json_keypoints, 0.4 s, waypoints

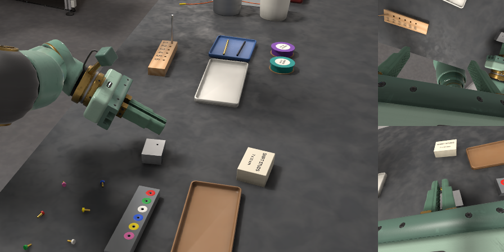R 571 -8 63, 89 -4 -46, -4 -100 0, 6. L 526 242 242, 0 0 -100, 0 -100 0, 110. Camera 679 -782 563, -6 84 -54, 100 9 3
{"right": {"points": [464.2, -3.0, 118.2, 571.4, 5.2, 63.3, 570.2, -20.9, 63.4]}, "left": {"points": [526.4, 241.6, 362.0, 526.2, 176.6, 242.0, 526.2, 306.6, 242.0]}}

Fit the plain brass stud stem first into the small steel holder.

{"right": {"points": [447.0, -5.9, 87.3, 562.7, 5.6, 55.4, 562.6, -18.8, 55.4]}, "left": {"points": [526.2, 241.9, 362.2, 526.1, 177.0, 242.1, 526.0, 307.0, 242.2]}}
